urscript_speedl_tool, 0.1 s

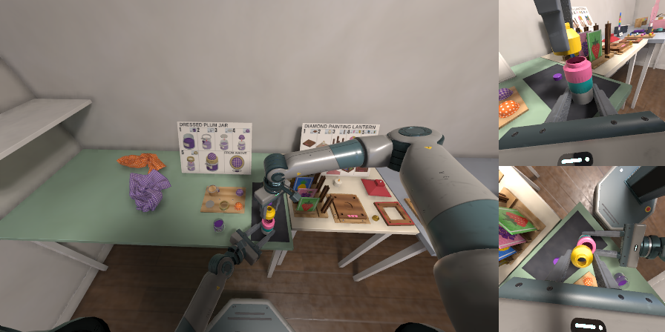R 80 617 349, 0 100 1, -80 0 -60, 51. L 79 728 330, 68 31 66, 70 0 -72, 50. Base. Camera 747, 0 71 71, 100 0 0

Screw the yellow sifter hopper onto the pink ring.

speedl(in_tool([0.014, 0.033, 0.022, -0.04, -0.05, -0.98]), a=5) # right
rq_move(159) # right
speedl(in_tool([0.000, 0.000, 0.000, 0.00, 0.00, 0.00]), a=5) # left
rq_move(173) # left
set_base([0.000, 0.000, 0.00])
